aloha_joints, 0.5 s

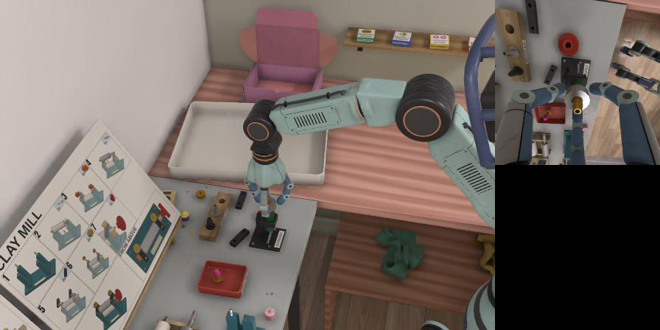R joints -10 24 78 -2 67 -160, 534 97 131, 0 0 -100, -99 15 0, 43, tips 0 -30 146, 25 15 146, -26 15 146. Torso joints 152. Base. Camera -33 1001 1196, 42 -62 -66, -86 -51 -7
[-0.183, 0.417, 1.358, -0.037, 1.170, -2.796, 0.31, 0.000, -0.030, 0.146, 0.025, 0.015, 0.146, -0.026, 0.015, 0.146, 0.152, 0.000, 0.000, 0.000]

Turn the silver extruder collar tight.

[-0.185, 0.413, 1.367, -0.042, 1.160, -2.954, 0.22, 0.000, -0.024, 0.146, 0.020, 0.011, 0.147, -0.023, 0.013, 0.147, 0.152, 0.000, 0.000, 0.000]
